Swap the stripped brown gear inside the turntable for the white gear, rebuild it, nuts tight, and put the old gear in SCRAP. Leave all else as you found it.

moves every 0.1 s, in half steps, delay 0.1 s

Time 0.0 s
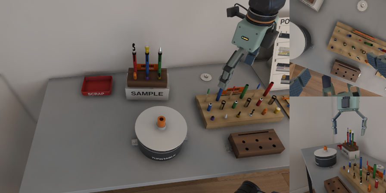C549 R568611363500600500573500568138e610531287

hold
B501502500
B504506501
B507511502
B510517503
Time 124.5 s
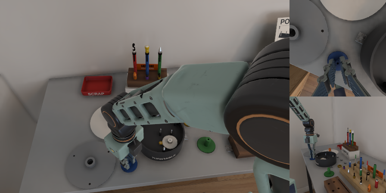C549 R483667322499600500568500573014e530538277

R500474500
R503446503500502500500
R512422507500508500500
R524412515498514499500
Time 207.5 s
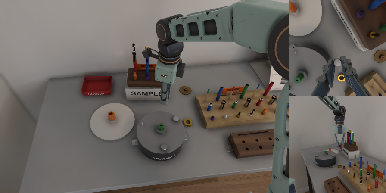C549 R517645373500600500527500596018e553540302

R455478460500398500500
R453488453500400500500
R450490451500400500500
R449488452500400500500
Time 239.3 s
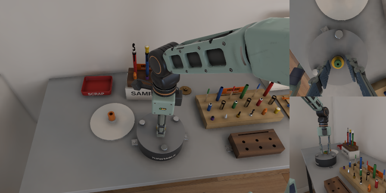C549 R511649345500600500514500599048e552533282

hold
hold
R500476500
R496452502
R485450508500506500500
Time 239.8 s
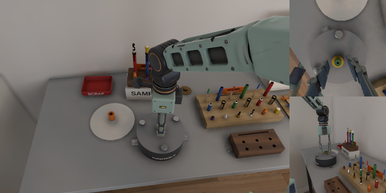C549 R511644345500600500514500599048e553532280

R469462516500512500500
R443482528500520500500
R421498538500528500500
R410512545499534502500
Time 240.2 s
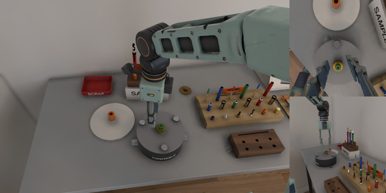C549 R500639350500600500528500596048e547534286

R409518547499536502500
R410524545502534501500
R412532543502534501503
R417538540502534501500
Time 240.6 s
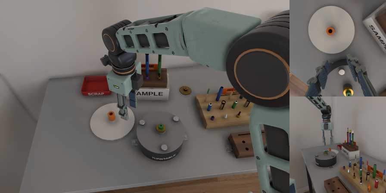C549 R480644361501600500553500585048e533543299

R423540540502532501500
R440538531502526501500
R462530520500518503500
R481516510
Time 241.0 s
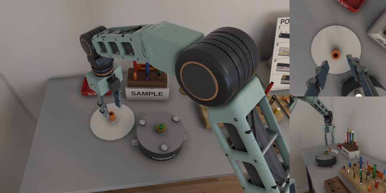C549 R467651367501600499568500574051e524552306

R495504503502502501500
hold
R500498500502500501500
hold
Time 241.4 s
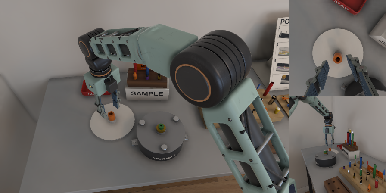C549 R466652368500600500569500572051e522554307

R500504500
R501518498
R501536498
R500546500
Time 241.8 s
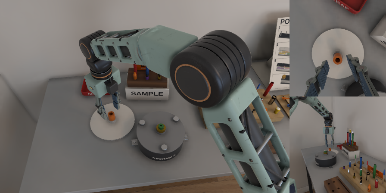C549 R466655367500600500569500572051e522554307

R500548500
R500544500
R499536502
R500520500
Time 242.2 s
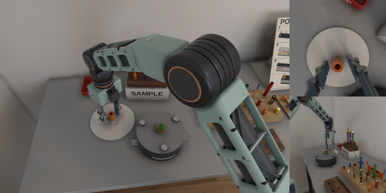C549 R466666368500600500569500572051e519558310

hold
hold
R500500500500500500473
hold
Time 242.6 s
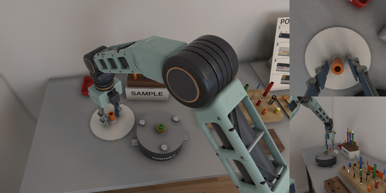C549 R466667368500600500569500572050e519558310

hold
hold
hold
hold
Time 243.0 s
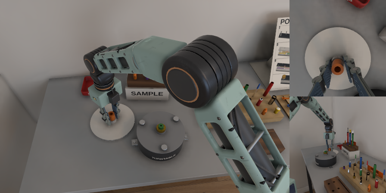C549 R466667368500600500569500572031e519558310

hold
R500500500500500500490
hold
hold
hold
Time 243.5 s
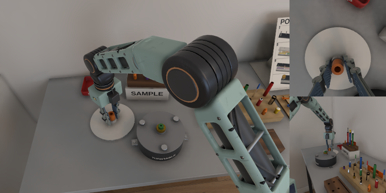C549 R466667368500600500569500572031e519558310

hold
R501478498
R503452500
R508428496
R518416491
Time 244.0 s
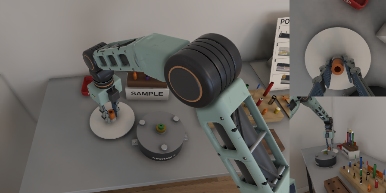C549 R466660367500600500569500572031e522554307

R535414483
R552424475
R567448467
R577470460
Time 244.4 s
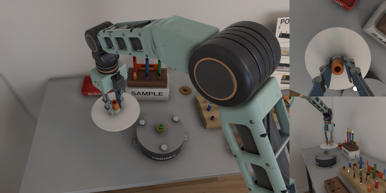C549 R473644364499600501569500572031e529547301

R587484458
R588488457
R584488458
R587490458
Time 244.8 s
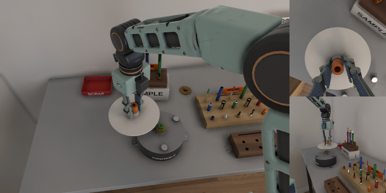C549 R491640355499600500569500572031e541537290

R580492460
R567496467
R544508479
R525520489
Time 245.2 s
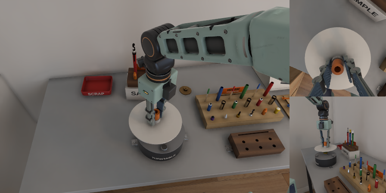C549 R508638346499600500569501572031e552532279

R510516498
R503506500
hold
hold
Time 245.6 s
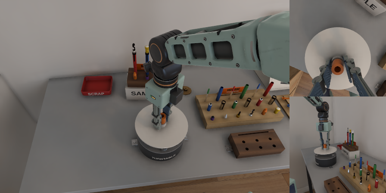C549 R511641345500600500569500572031e553532278

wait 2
R498502499
R498504499
R500504500
R500504500
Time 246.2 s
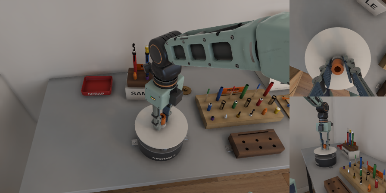C549 R511642345500600500569500572031e553532278

hold
R500502500
hold
R500502500
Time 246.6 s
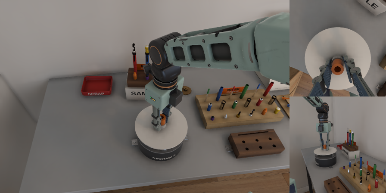C549 R511643345500600500569500572031e552532279

R500502500
R500504500
R500508500
R500510500
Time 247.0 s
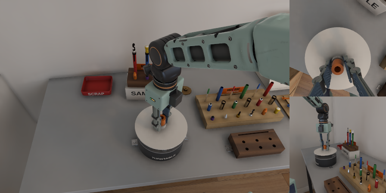C549 R511644345500600500569500572031e552532279

R500508500
R500504500
hold
hold
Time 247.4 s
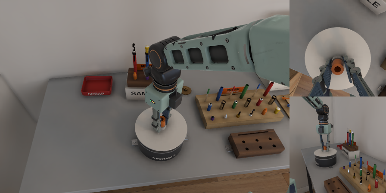C549 R511645345500600500569500572031e552532280

R500500500500500500519
hold
hold
hold
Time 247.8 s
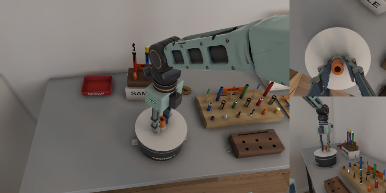C549 R511645345500600500569500572050e552532280

hold
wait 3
R500478500
R500454500
R502436501
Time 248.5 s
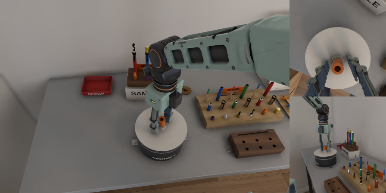C549 R511644345500600500569500572050e552532279

R505432507500500500497
R514448524502500501500
R523474545503500503495
R535496568505500504500
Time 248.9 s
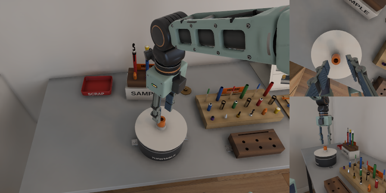C549 R513630347499600501569500572047e555531275

R544508581506500505497
R548518587506500508500
R545526584509500508497
R545532584509502508500
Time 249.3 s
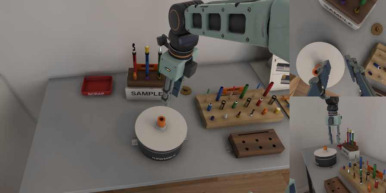C549 R522632366494600505569501572040e553533285

R547534584508502506497
R546536582508500506500
R544538581508500506497
R544542581509500508500
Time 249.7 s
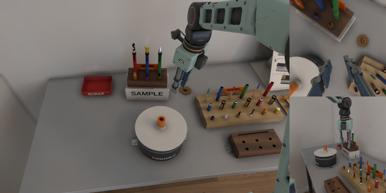C549 R531638381489599509569501572035e553537295

R539548575509500508500
R536556566509500508500
R531562557508500506500
R522554542507502504500
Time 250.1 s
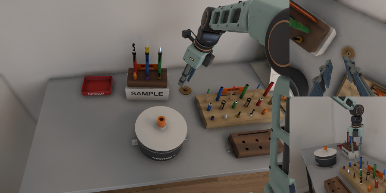C549 R541651399483597515569501572032e556545312

R514540527506502502497
R505520512
R502506504502500501500
hold
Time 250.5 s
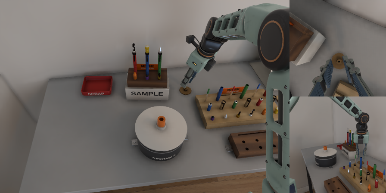C549 R544658405482597518570500572029e557548316

hold
hold
hold
R500516500
